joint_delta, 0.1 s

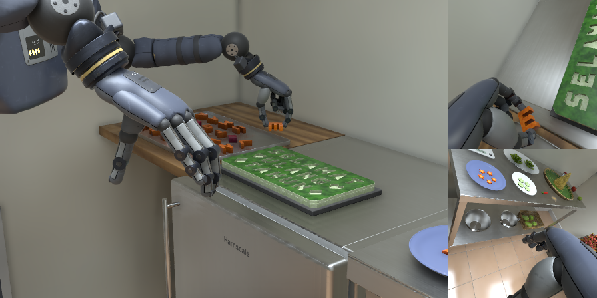R joints -6 104 2 122 75 -49 43, 473 -386 252, 0 0 -100, 100 0 0, 96, tips 15 -12 123, 21 106 124, 4 106 125, -13 107 122, -28 104 102. L joints -6 59 9 97 53 -59 11, 488 518 80, 0 0 -100, -99 -13 0, 18, tips 15 -23 124, 15 -70 125, 6 -44 66, -10 -40 59, -21 -40 53. Torso joints 773. Base. Camera 696 -1068 510, -20 93 -30, 98 21 -2

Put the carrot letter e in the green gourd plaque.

R500500500500500500500500 L550466453551378431658485t501491498i501508498m500500497r500499499l500499498 B500500500
